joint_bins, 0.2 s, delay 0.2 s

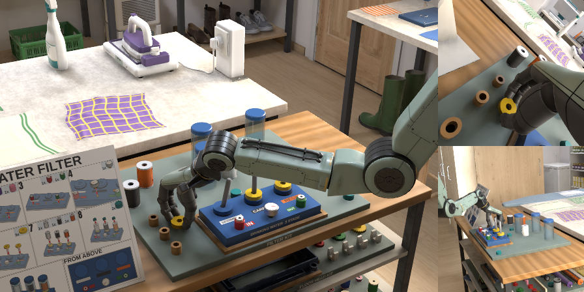R joints -48 19 76 -22 -66 39, 540 424 37, 0 0 -100, 98 21 0, 32, tips 20 32 148, 31 83 150, 8 84 149, -13 50 69. Torso joints 789. Base. Camera -564 955 927, 75 -44 -49, -50 -87 0

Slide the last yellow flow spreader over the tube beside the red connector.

128 128 135 129 122 125 37 128 128 128 128 128 128 128 128 128 128 128 128 128 128 128 128
